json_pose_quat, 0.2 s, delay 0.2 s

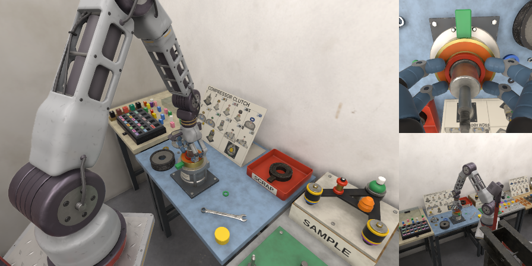R 657 -204 140, 0 0 -100, 75 66 0, 51, tips 19 -34 134, 18 33 133, -18 32 132, -18 -34 133. Base. Camera -16 -313 709, 82 9 -56, 7 -100 -6
{"arm": {"position": [0.657, -0.204, 0.140], "rotation": [0.002, 0.413, 0.911, 0.001], "gripper": 0.051, "thumb": [0.019, -0.034, 0.134], "index": [0.018, 0.033, 0.133], "middle": [-0.018, 0.032, 0.132], "ring": [-0.018, -0.034, 0.133]}, "base": [0.000, 0.000, 0.000]}

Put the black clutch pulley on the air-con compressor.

{"arm": {"position": [0.657, -0.203, 0.196], "rotation": [0.003, 0.413, 0.911, 0.001], "gripper": 0.076, "thumb": [0.019, -0.048, 0.146], "index": [0.018, 0.047, 0.146], "middle": [-0.018, 0.045, 0.146], "ring": [-0.018, -0.047, 0.146]}}
